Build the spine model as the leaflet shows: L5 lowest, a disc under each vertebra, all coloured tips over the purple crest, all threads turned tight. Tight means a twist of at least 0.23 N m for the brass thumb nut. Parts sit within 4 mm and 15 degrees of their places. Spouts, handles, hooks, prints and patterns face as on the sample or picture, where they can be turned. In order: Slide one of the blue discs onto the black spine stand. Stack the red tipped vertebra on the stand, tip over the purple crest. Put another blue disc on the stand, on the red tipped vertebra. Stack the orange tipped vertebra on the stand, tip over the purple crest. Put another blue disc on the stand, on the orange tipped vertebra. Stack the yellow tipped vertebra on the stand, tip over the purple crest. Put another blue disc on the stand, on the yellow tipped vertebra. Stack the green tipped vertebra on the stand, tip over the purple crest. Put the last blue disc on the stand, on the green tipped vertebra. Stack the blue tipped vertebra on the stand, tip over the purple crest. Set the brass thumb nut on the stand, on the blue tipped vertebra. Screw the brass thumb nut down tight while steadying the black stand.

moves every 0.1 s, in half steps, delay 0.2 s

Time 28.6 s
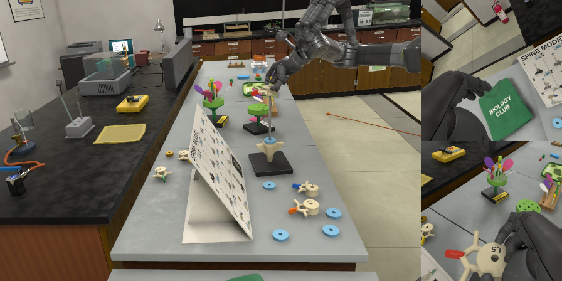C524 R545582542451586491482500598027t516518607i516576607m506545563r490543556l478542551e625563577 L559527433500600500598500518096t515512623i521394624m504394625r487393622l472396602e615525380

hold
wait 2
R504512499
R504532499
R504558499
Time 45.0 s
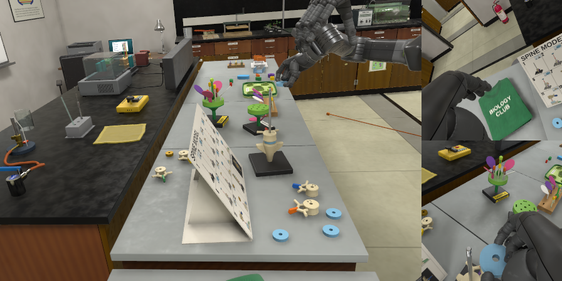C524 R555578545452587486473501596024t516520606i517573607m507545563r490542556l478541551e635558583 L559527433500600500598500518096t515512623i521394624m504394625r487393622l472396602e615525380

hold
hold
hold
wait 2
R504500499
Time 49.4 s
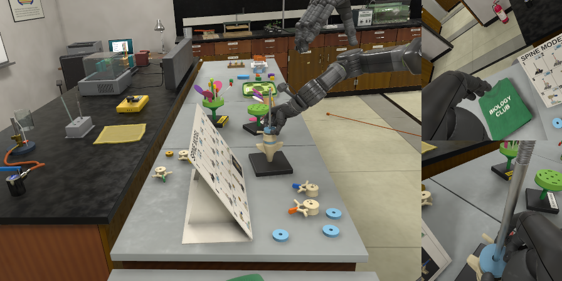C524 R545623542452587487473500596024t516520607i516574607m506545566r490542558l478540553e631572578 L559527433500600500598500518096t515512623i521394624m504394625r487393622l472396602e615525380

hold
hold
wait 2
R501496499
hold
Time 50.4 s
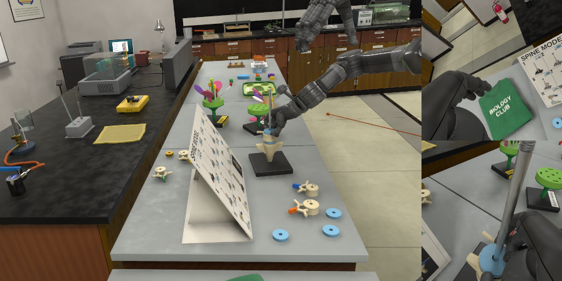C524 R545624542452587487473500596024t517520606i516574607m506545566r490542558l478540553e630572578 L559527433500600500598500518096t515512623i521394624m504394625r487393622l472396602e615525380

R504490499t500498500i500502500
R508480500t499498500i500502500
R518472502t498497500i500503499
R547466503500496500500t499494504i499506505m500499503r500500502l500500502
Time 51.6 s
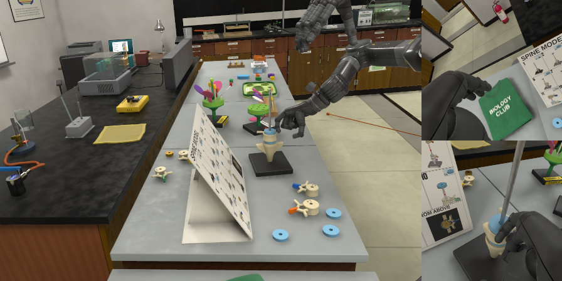C524 R559621525465587465430500571036t515512612i515582613m506544574r490542563l479538558e641564585 L559527432500600500598500518096t515512623i521394624m504394625r487393622l472396602e615525380

R508516441497438500500r500499501
R506516439497436500500r500499501
R505516441500436500500r500499501
R505514441500438500500
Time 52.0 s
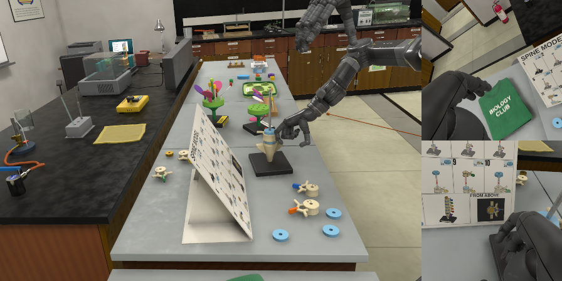C524 R561625512484587453406500534036t515512612i515582613m506544574r490541565l479539559e642564585 L559527433500600500598500518096t515512623i521394624m504394625r487393622l472396602e615525380

R505516441500438500500e473510489
R505516444500438500500e461508482
R505514444501438501500l500500501
R505514441500438503500
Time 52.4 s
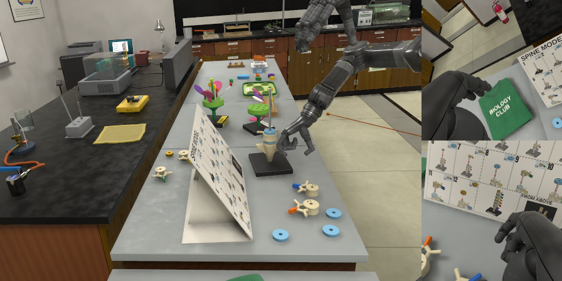C524 R563629500506587451400501490036t515512612i515582613m506544575r490541565l479539559e636566582 L559527433500600500598500518096t515512623i521394624m504394625r487393622l472396602e615525380

R506516439499438501500
R506516437500436500500
R508516432500436500500
R508518427500436500500
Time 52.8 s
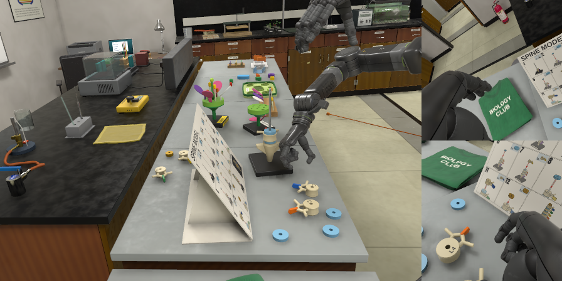C524 R564633489526587457414501450036t515512612i515582613m506544575r490541566l479539560e626571575 L559527433500600500598500518096t515512623i521394624m504394625r487393622l472396602e615525380

R510522425500436500500
R511530424499438501500
R511538427499444501500
R512540442501464501500
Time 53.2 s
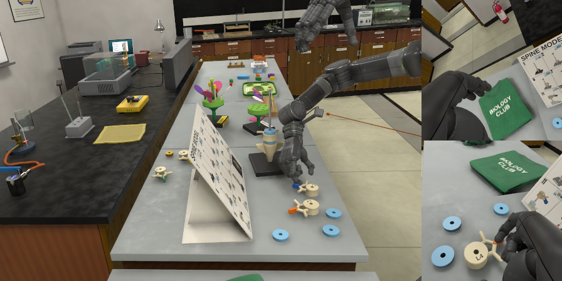C524 R566638475542586472444500417036t515512612i515582613m506544575r490541566l479539560e613581561 L559527432500600500598500518096t515512623i521394624m504394625r487393622l472396602e615525380

R508532462501484501500
R508518485
hold
R503498500
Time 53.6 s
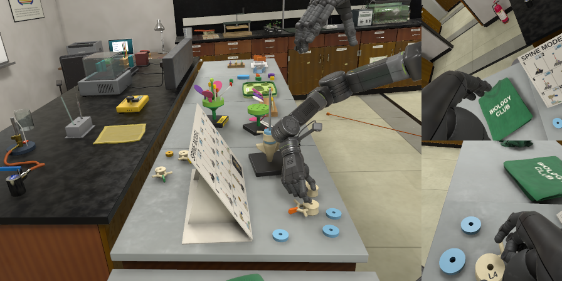C524 R567645466546586480459500409036t515512612i515582613m506544575r490541566l479539560e608586551 L559527432500600500598500518096t515512623i521394624m504394625r487393622l472396602e615525381

hold
hold
hold
R501508499
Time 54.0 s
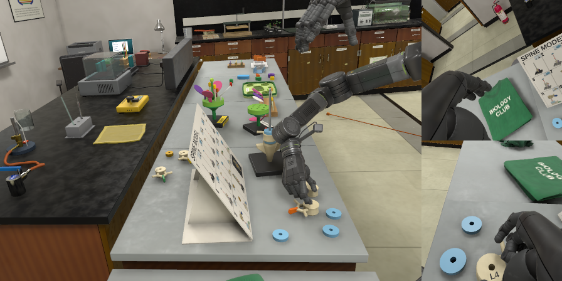C524 R568645467546587479459500409036t515512612i515582613m506544575r490541566l479539560e608586551 L559527433500600500598500518096t515512623i521394624m504394625r487393622l472396602e615525381

R501518499
R501526499
R501526499
R501524499
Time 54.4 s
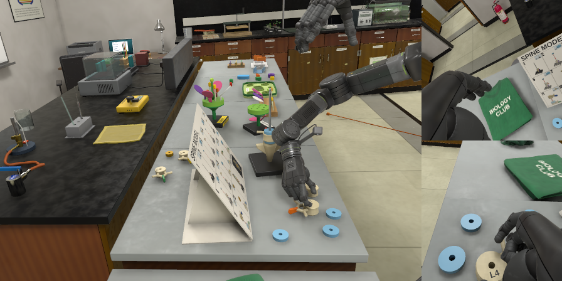C524 R567648467546587479458500409036t515512612i515582613m506544575r490541566l479539560e608588550 L559527433500600500598500518096t515512623i521394624m504394625r487393622l472396602e615525381

R501520499
R501512499
R501504499
hold
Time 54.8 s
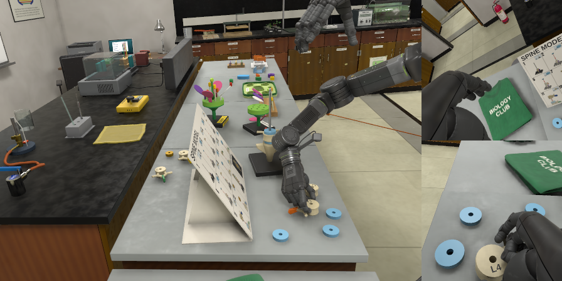C524 R567653467546586479458500409036t515512612i515582613m506544575r490541566l479539560e608590549 L559527433500600500598500518096t515512623i521394624m504394625r487393622l472396602e615525381

hold
Rt501505495i501495495
hold
Rt501504496i501496496
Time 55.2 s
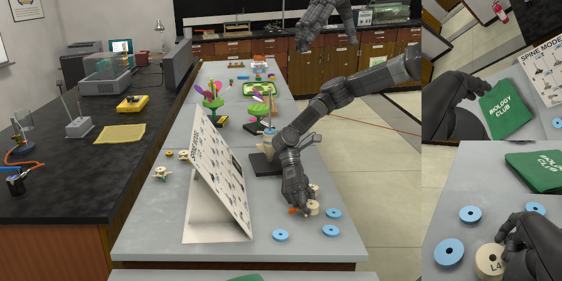C524 R567653467546587479458500409034t515513610i516580611m506544575r490541566l479539560e608590549 L559527433500600500598500518096t515512623i521394624m504394625r487393622l472396602e615525381

Rt501504498i500497499
Rt500505499i500495500
Rt500505500i500495500
Rt500501500i500499499
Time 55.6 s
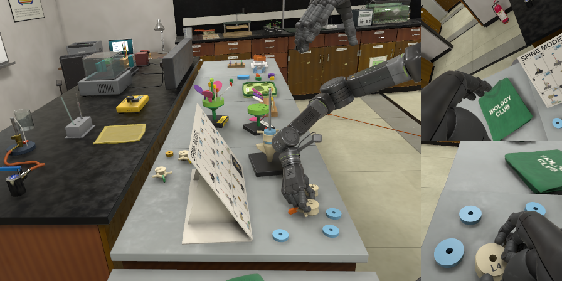C524 R567653467546587479458500409026t516518606i516575608m506544575r490541566l479539560e608590549 L559527433500600500598500518096t515512623i521394624m504394625r487393622l472396602e615525381

R501496499t501504499i501496498m500500497r500500498l500501498
R501482499t501508498i501492497r500500497l501500497e494486503
R503462500m500500497l501501497
R505434512500506500500t500509498i501491498m500500497r500500497l501501497
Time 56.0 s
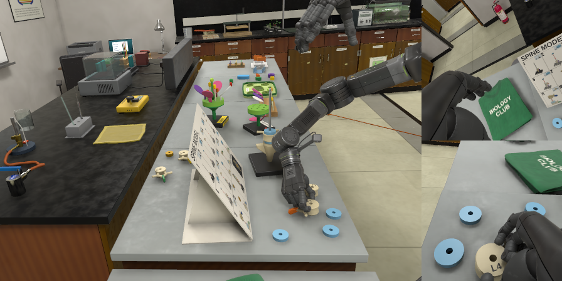C524 R567652467546587479458500409025t517519606i516574607m506544572r490541564l479539558e608589549 L559527433500600500598500518096t515512623i521394624m504394625r487393622l472396602e615525381

R510416526500516500500m500500497r500500497
R515406549500528500500m500500497l500500498
R522406567500536500500t501509498m500500497r500500497l500500498
R526410577500542500500
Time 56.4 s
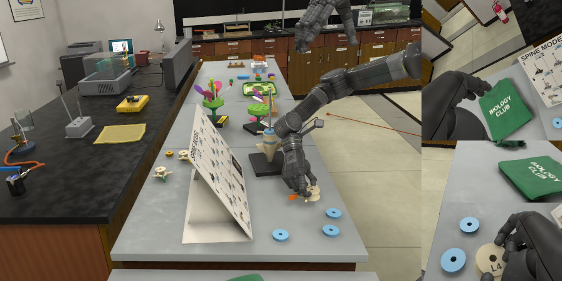C524 R568637472543587475449500414024t516519607i516574608m506544569r490541561l479540555e612581560 L559527432500600500598500518096t515512623i521394624m504394625r487393622l472396602e615524381

R527412582500546500500m500500497r500501497l500501498
R525414580499550499500
R521412581499552499500m500500497l500501498
R516414581499554499500m500501498r499501499
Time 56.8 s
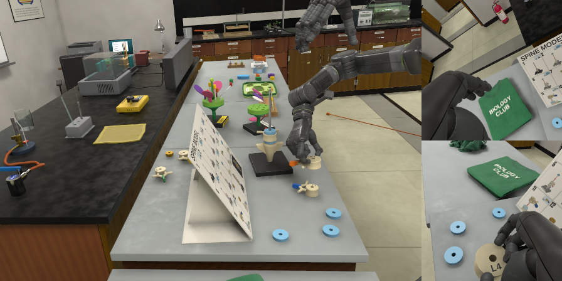C524 R573620488532587462424500434024t516519607i516574608m507544565r491541557l479541552e628568578 L559527433500600500598500518096t515512623i521394624m504394625r487393622l472396602e615525380

R510416584500556500500
R503420585500558500500
R495422589501558499500
R486426590500556497500
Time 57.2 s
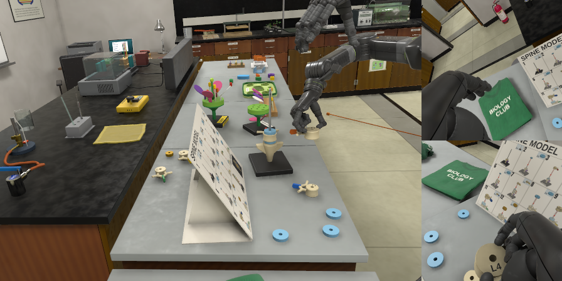C524 R574603505515587453405499469025t517519607i516574608m507545563r490542557l478541551e648554588 L559527433500600500598500518096t515512623i521394624m504394625r487393622l472396602e615525380

R477428587499554499500e555478509
R467432588500554500500
R460438586500552500500
R453442588500548500500
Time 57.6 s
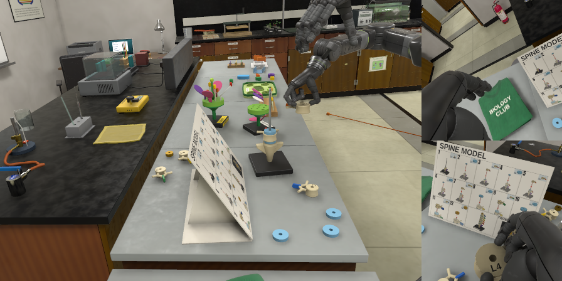C524 R568589524496587450400500507025t517519607i516574608m507545563r490542557l478541551e660549590 L559527433500600500598500518096t515512623i521394624m504394625r487393622l472396602e615525380

R449444586500544500500
R449448577500538500500
R452456572500534500500
R463464554501524501500
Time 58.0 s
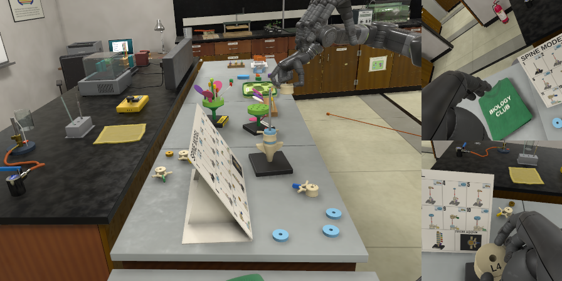C524 R557578542481586453407500538025t517519607i516574608m507545563r490542557l478541551e659549590 L559527433500600500598500518096t515512623i521394624m504394625r487393622l472396602e615525380

R476474536503516500500
R490486515
R498494504
hold
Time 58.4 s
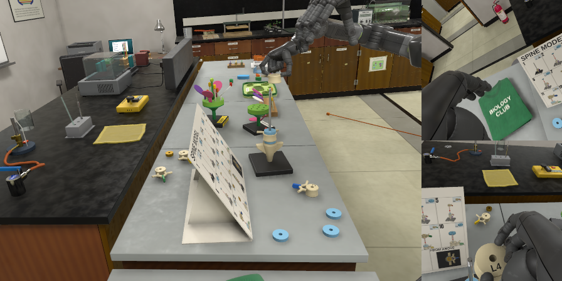C524 R551573550476587457413500549025t517519607i516574608m507545563r490542557l478541551e655550589 L559527433500600500598500518096t515512623i521394624m504394625r487393622l472396602e615525380

hold
hold
R494498481
R484500465
R479502454
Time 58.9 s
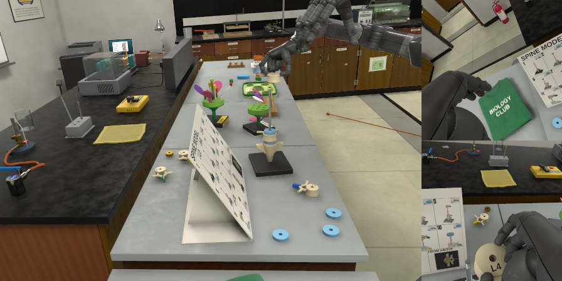C524 R551573550475587457413500549025t517519607i516574608m507545563r490542557l478541551e655550589 L559527433500600500598500518096t515512623i521394624m504394625r487393622l472396602e615525380

R480504458
R488506473
R499508490
R504510499
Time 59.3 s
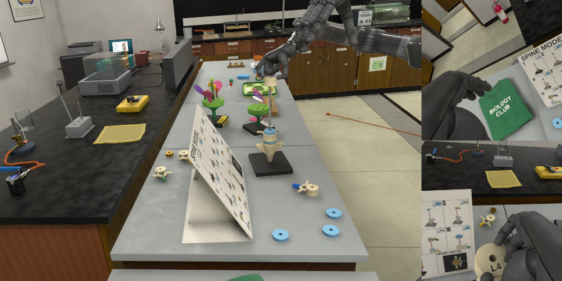C524 R546574542476587457413500549025t517519607i516574608m507545563r490542557l478541551e647552588 L559527432500600500598500518096t515512623i521394624m504394625r487393622l472396602e615525380

R504512499
R503516497
R503520497
R501520499
